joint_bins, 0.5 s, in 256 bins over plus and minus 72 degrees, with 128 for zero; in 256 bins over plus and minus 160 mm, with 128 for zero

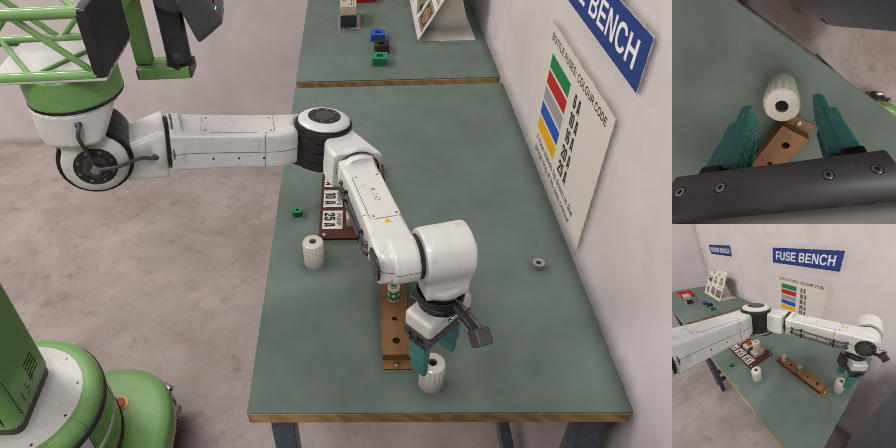R joints -16 83 88 95 97 93 -30, 859 -237 84, 0 0 -100, -75 -66 0, 57. Torso joints 394. Base. Camera 722 -827 871, -1 76 -65, 100 -2 -4

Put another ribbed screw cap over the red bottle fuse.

128 122 135 125 135 121 130 155 128 128 128 128
